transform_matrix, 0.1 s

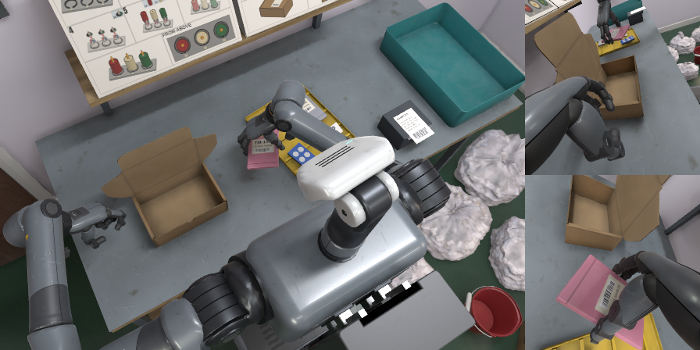R 464 -110 120, -16 -15 -98, 51 83 -21, 89, tips 17 -7 124, 28 99 124, 6 99 125, -13 42 57. L 420 371 151, -23 -11 -97, -40 92 -1, 16, tips 17 -23 107, 26 -69 109, 6 -44 74, -13 -40 67. Base. Camera -56 227 1189, 37 -24 -90, -50 -87 3
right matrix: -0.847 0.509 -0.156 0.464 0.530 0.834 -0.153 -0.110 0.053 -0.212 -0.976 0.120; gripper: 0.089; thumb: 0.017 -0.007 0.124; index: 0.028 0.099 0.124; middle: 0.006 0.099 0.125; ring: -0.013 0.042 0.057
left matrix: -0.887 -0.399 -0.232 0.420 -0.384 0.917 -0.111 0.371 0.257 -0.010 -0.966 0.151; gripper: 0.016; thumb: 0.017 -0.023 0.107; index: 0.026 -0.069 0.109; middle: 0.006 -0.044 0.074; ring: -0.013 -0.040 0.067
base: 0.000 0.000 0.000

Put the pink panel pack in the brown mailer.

right matrix: -0.690 0.684 -0.238 0.430 0.723 0.667 -0.179 -0.066 0.037 -0.296 -0.955 0.131; gripper: 0.075; thumb: 0.018 0.009 0.127; index: 0.027 0.089 0.126; middle: 0.006 0.091 0.125
left matrix: -0.887 -0.400 -0.231 0.420 -0.384 0.917 -0.112 0.371 0.256 -0.010 -0.967 0.150; index: 0.025 -0.068 0.108; middle: 0.006 -0.043 0.074
